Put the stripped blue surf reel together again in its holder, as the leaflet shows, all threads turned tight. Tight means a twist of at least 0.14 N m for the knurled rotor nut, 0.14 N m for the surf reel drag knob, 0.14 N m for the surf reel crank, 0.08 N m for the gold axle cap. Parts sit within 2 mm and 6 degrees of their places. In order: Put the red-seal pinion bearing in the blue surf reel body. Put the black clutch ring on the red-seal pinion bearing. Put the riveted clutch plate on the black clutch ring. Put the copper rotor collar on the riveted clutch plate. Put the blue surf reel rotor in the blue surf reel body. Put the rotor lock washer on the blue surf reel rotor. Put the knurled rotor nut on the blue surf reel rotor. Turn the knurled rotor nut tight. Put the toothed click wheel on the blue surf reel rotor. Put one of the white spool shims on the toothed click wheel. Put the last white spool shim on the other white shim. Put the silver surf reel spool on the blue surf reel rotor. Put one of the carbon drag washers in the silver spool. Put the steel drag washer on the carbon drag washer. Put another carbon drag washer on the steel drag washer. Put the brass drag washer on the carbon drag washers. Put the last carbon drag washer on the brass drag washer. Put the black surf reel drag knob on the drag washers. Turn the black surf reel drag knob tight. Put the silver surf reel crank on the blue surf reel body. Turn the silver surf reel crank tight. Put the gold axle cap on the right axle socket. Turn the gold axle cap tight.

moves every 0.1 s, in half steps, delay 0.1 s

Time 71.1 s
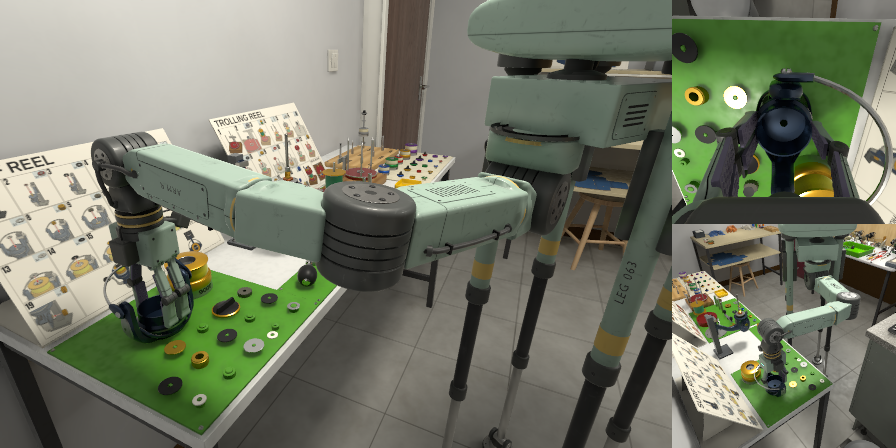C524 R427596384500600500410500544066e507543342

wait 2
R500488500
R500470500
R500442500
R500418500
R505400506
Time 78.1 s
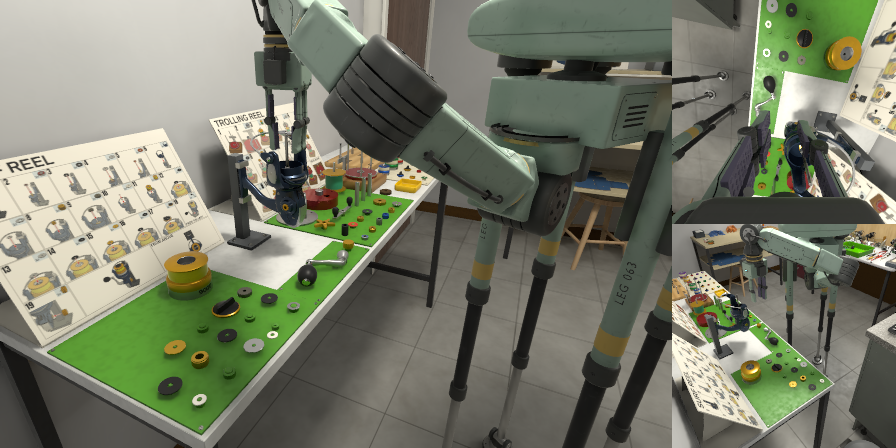C524 R477540426499600501404499527030e512513349

R509602443497486499500
R510602445497486499500
R511602447500486500500e549528444
R510602445500486500500e553520449
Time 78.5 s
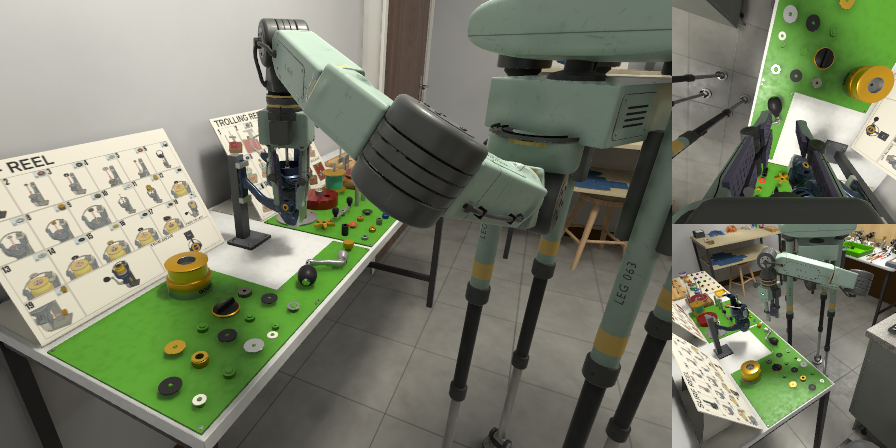C524 R479562413500600500401500515030e519525336

R510602445500486500500e547534454
R505598449500490500500
R503592454500494500500
R502568466500496500500
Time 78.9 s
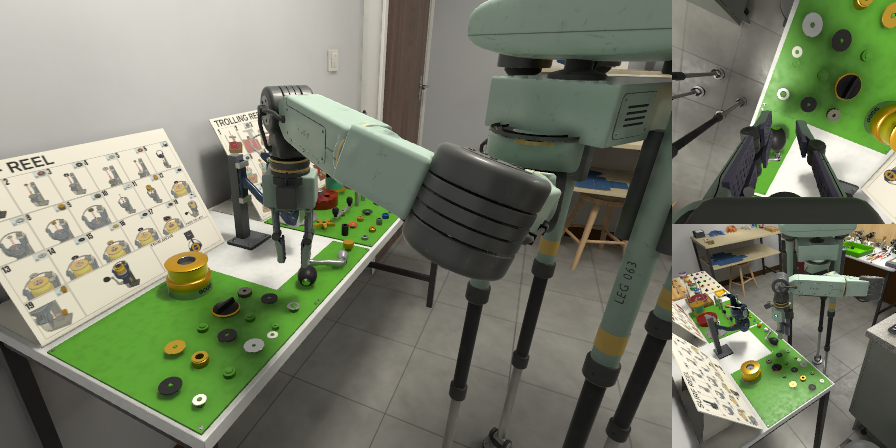C524 R481584402500600500400500506030e529532325

R502542479
R499522489
R500510496
R499504498
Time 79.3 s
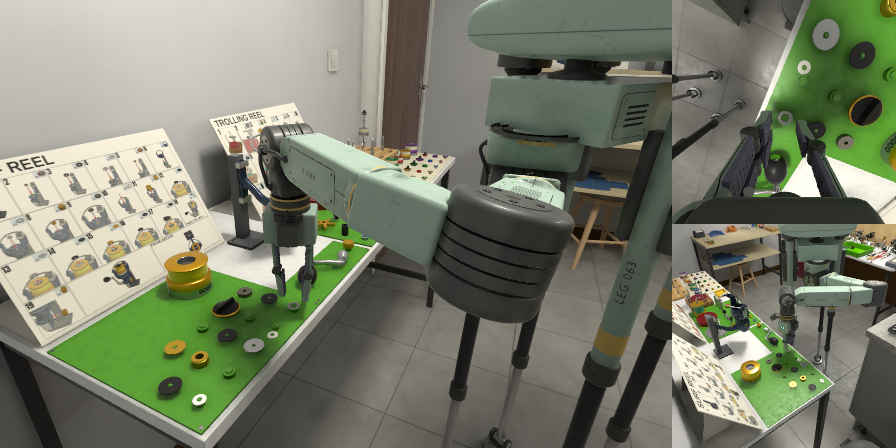C524 R481595396500600500400500504030e532538322

R499502498
hold
hold
hold
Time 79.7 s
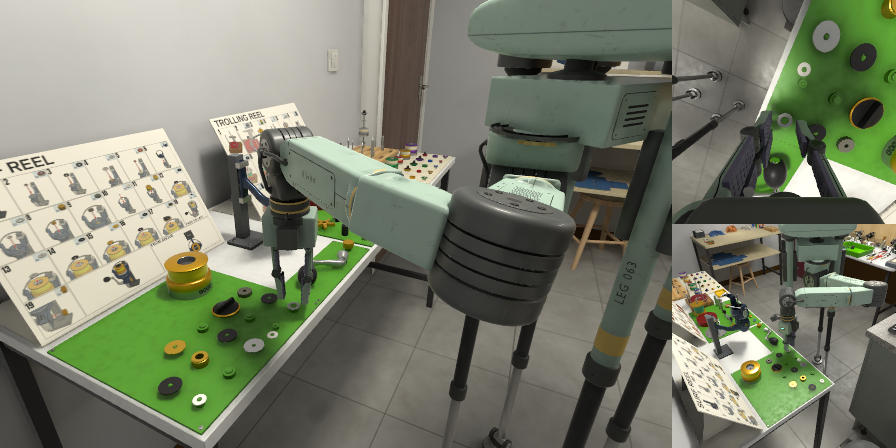C524 R481596396500600500400500504030e533538322

R498512501
R498524501
R498526501
R500520500
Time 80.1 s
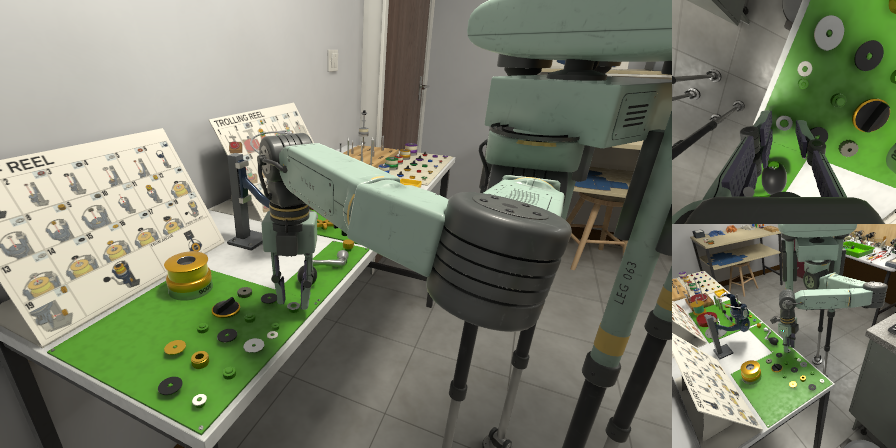C524 R481599396500600500400500504030e532539322

R502512499
hold
hold
R500500500500500500486
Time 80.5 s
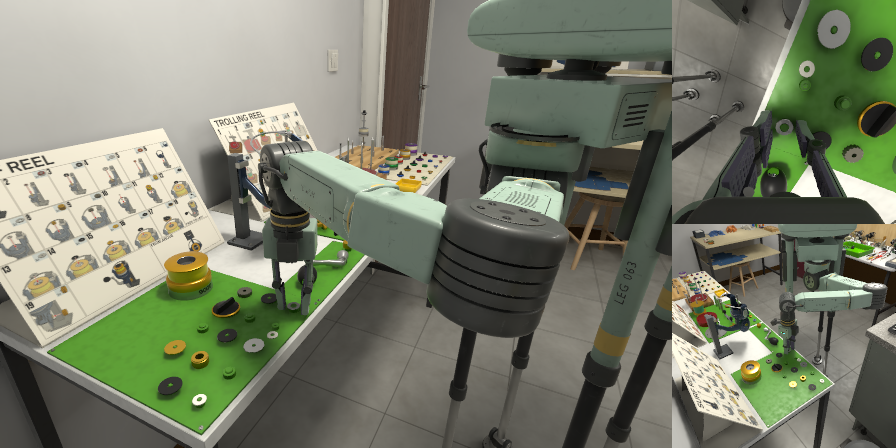C524 R481601396500600500400500504030e532540321

hold
hold
hold
hold
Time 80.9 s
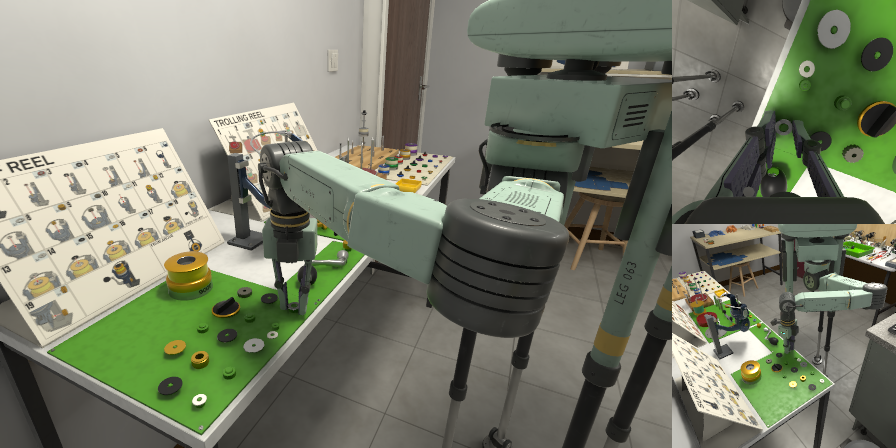C524 R481601396500600500400500504021e532541321

hold
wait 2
R498486501
R498468501
R500440504
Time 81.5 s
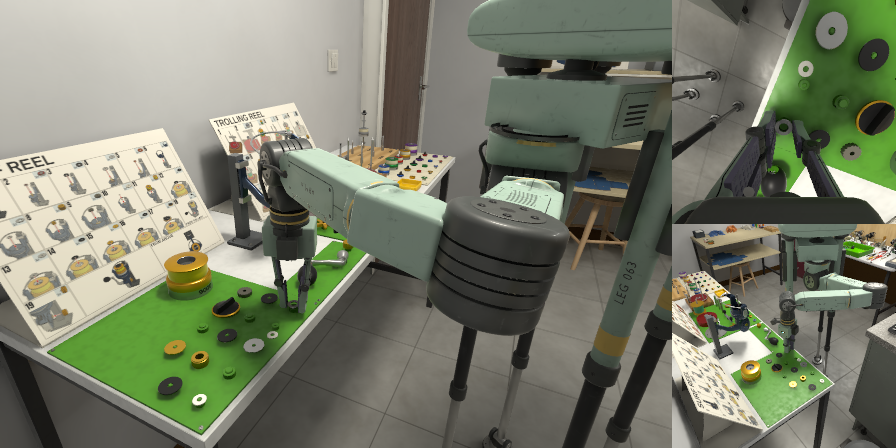C524 R481599396500600500400500504021e532540321

R500418509500496500500
R497400528500490500500
R495394546500484500500
R496392557500480500500
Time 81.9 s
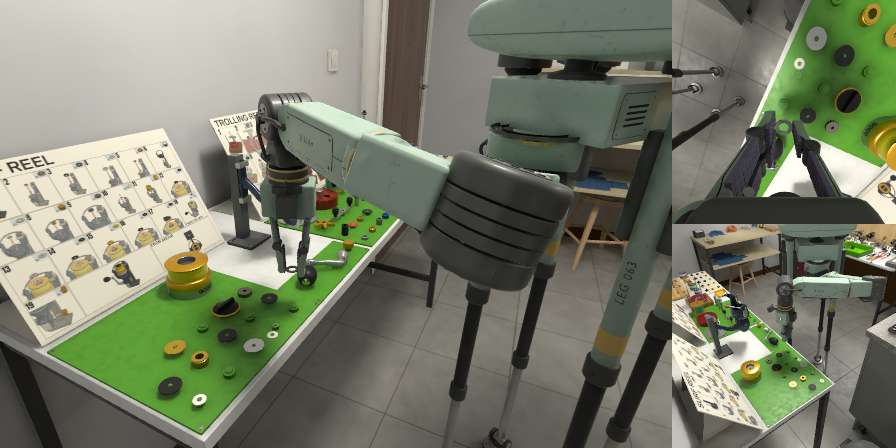C524 R480581400499600500400499499021e531531324

R494392558500480500500
R494392558502480499500
R496394559501480497500
R495396560500480500500e469448561
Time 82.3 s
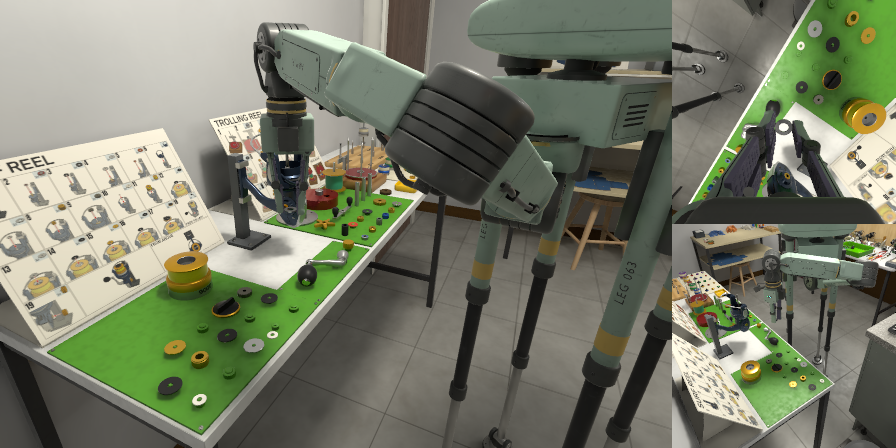C524 R479558412500600500401500485021e525517334

R494396562500480500500e457464564
R492408574500482500500e457464573
R492426587500486500500e448474583
R493452594500490500500e447484586
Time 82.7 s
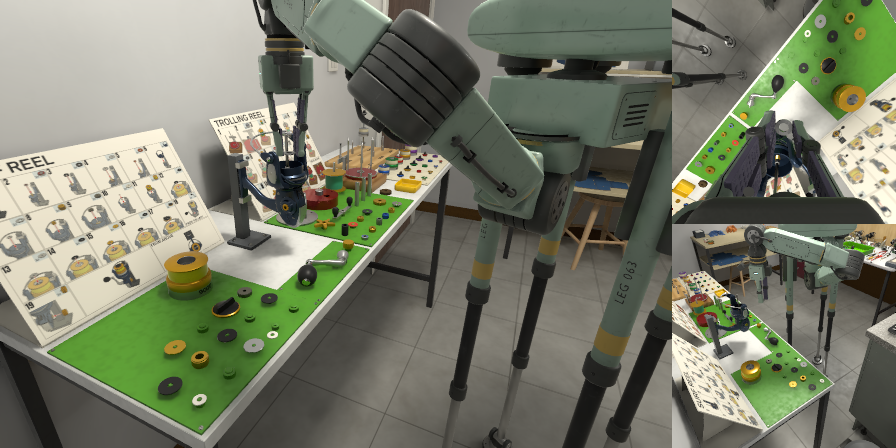C524 R478537427500600500404500471021e517507348

R491476590500494500500
R493492567
R496498539
R497502517
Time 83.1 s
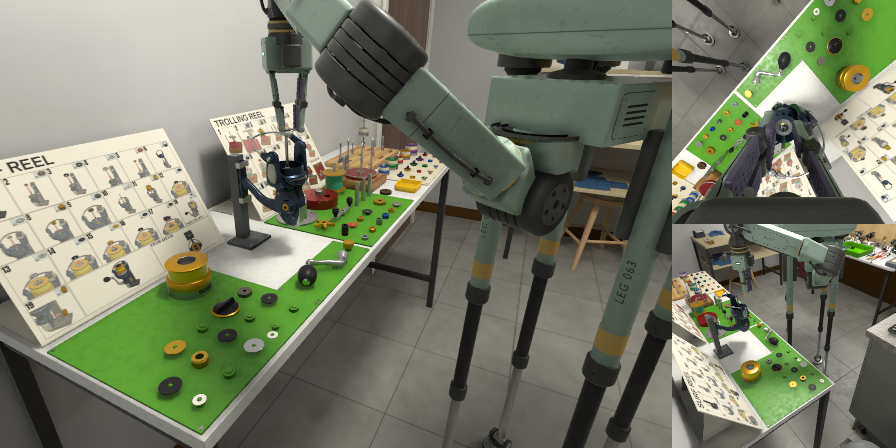C524 R477532444500600499405500468021e509503365

R499502507
R500500504
hold
hold
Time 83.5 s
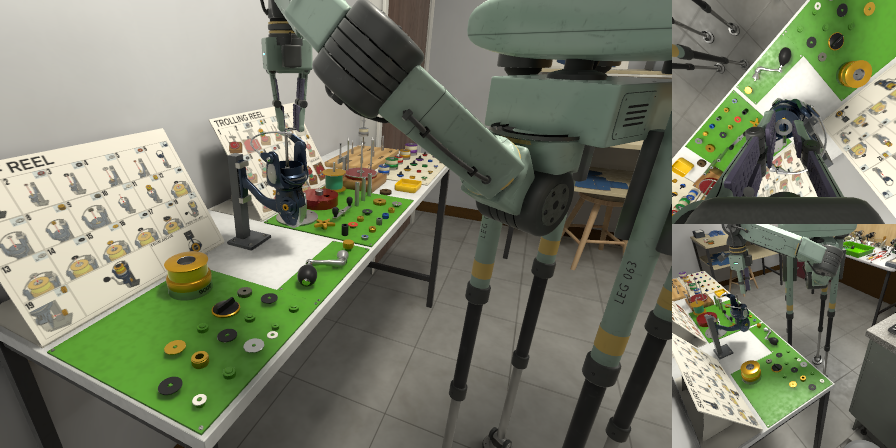C524 R477532446500600500405500468021e508503367

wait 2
R494502511e484514514
R488504527e471526527
R484510541e469520538
R484514542
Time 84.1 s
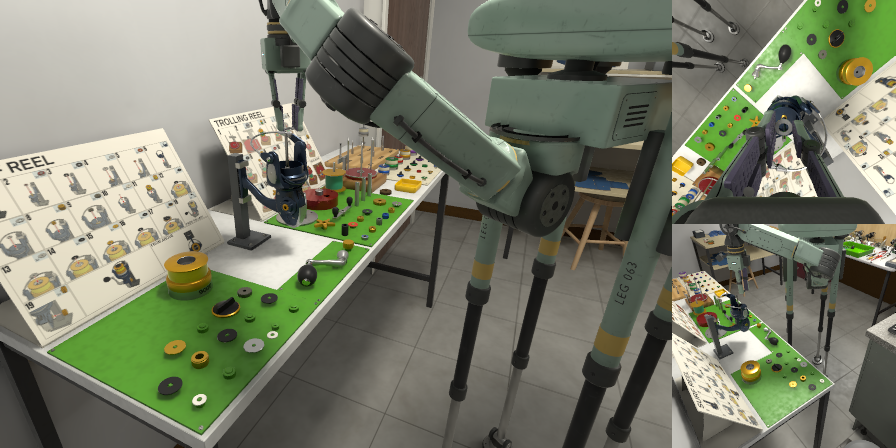C524 R476532448500600500405500468021e505505370

R489520529
R496530511
R498548501
R499564498
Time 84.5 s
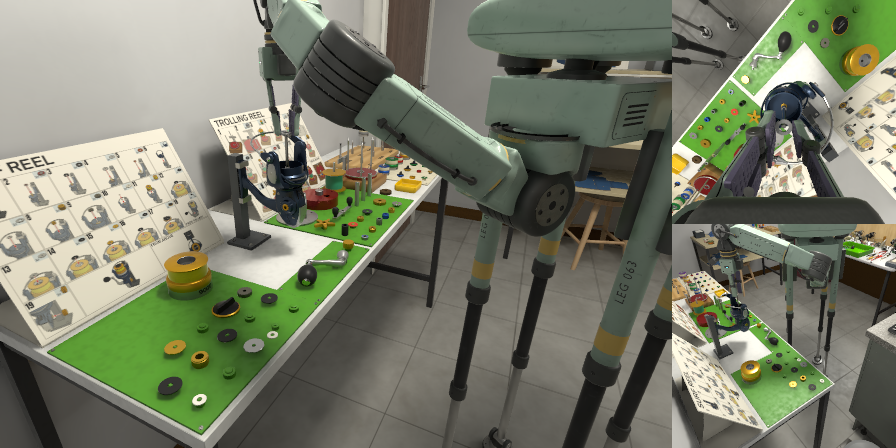C524 R473537455500600500405500468021e501507375

R500568500
R500566500
R500552500
R499538498
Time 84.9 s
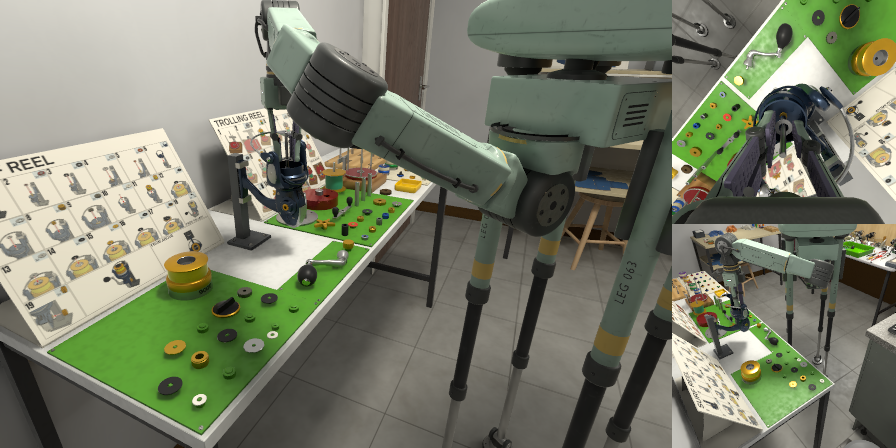C524 R473551454500600500405500468021e499513371

R499530498
R500526500
R500518500
hold
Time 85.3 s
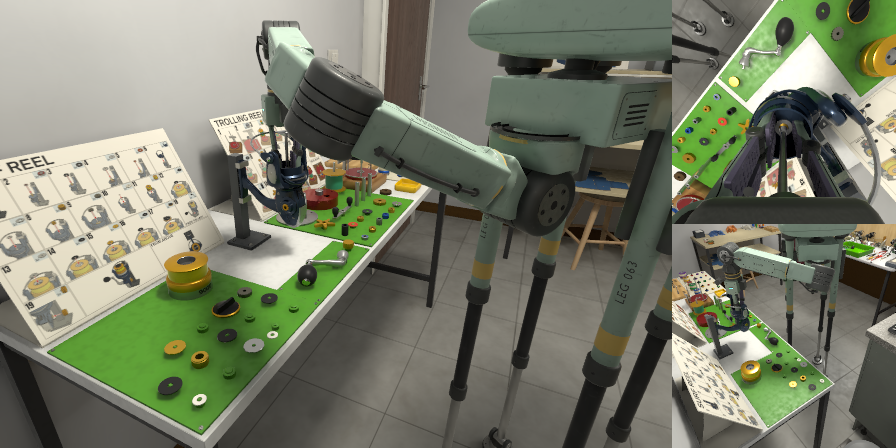C524 R473558454500600500405500468021e498517370

hold
R500502500500500500510
R500502500500500500503
R500496500
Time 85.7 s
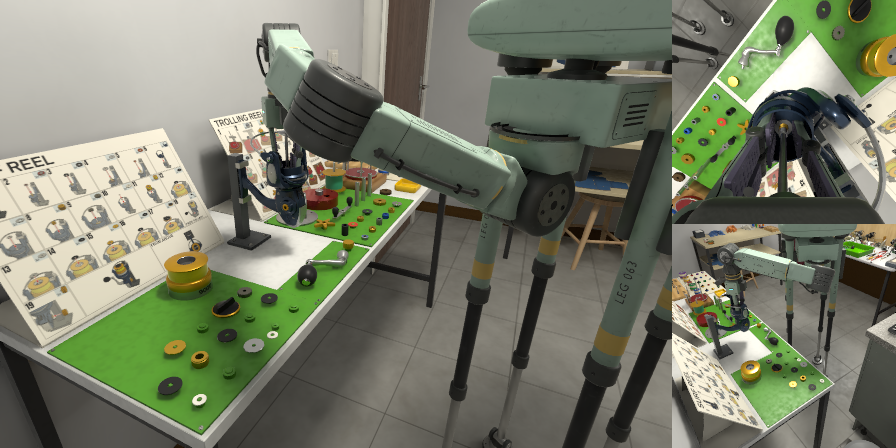C524 R473558454500600500405500468022e498517370

R500486500
R500462500
R500434500
R500416500
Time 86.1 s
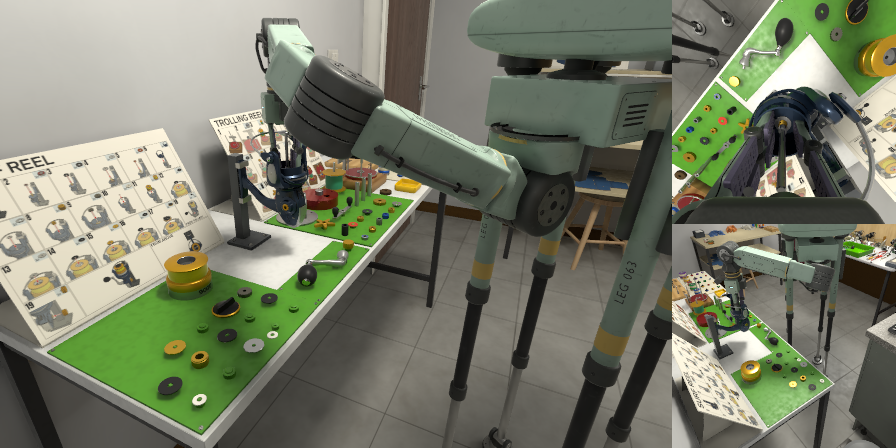C524 R473555454500600500405500468024e499515370

R498404501
R498416492500500500508
R494444478500498500500
R487470453498496501500
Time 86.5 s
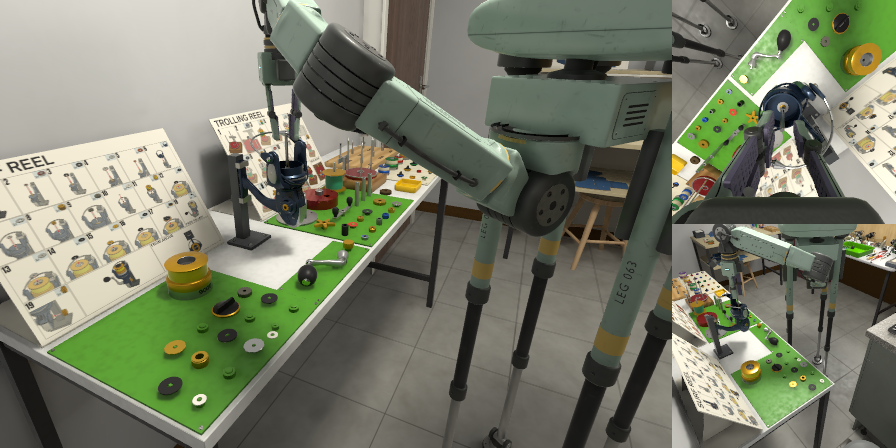C524 R473536454500600501405500468026e502507374

R481488425498494501500
R475502403500492500500
R470518393500492500500
R471534394500492500500
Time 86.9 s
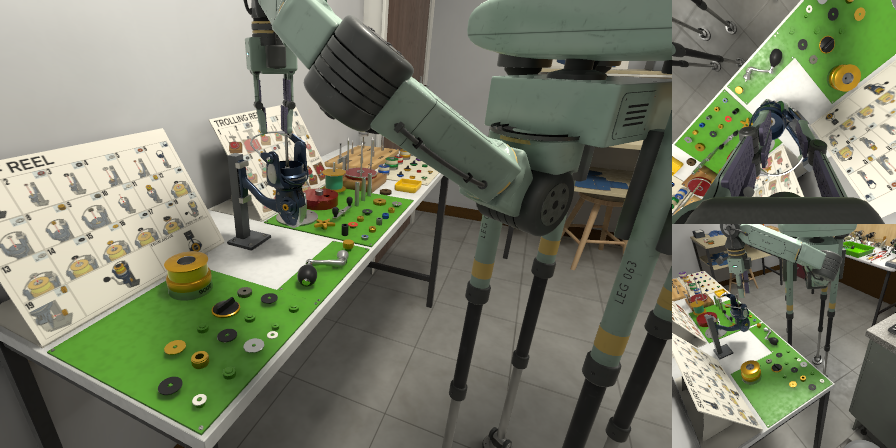C524 R469532439499600500407500464032e506507364

R471552399499492498500
R472566405499494498500e518552434
R472574407500494500500
R472574411498494501500e535532442
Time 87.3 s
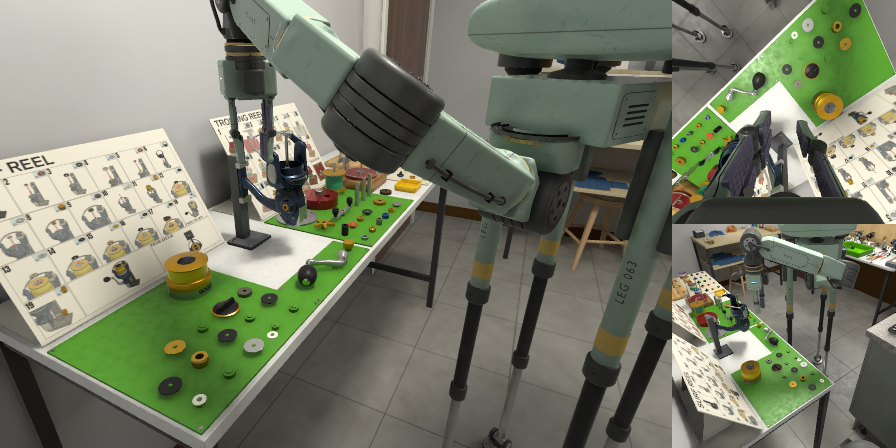C524 R463543417500600501409500459032e511516348

R473572413498494501500e541514450
R475572412498494501500
R473576409500494500500
R472574411500494500500
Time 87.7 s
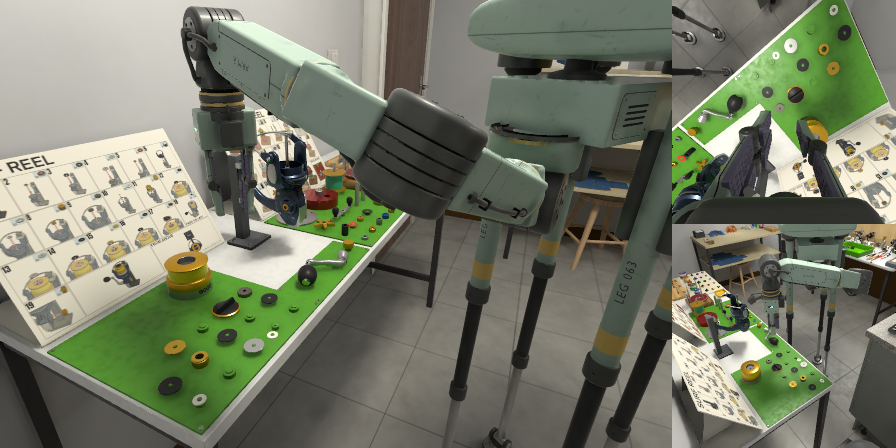C524 R457559397500600500411500455032e519523336

R472574411500494500500
R475574412500494500500
R475574412498494501500
R480578419498494501500
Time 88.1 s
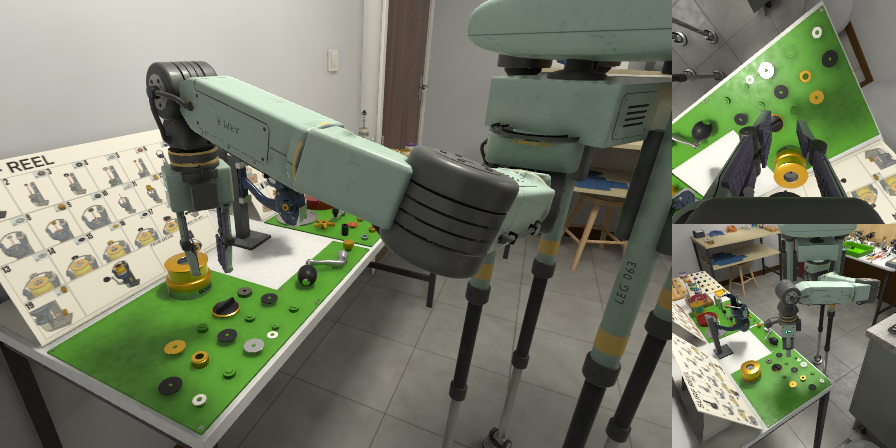C524 R451575378500600501413501451032e524533328

R493578437
R502568457
R505542478
R505522491
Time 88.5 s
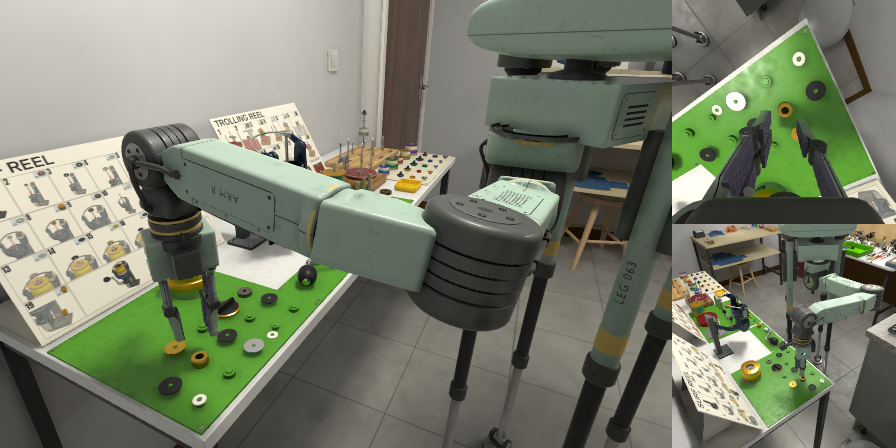C524 R448591364500600500414500448032e528541323

R503510497
R501506497
hold
hold
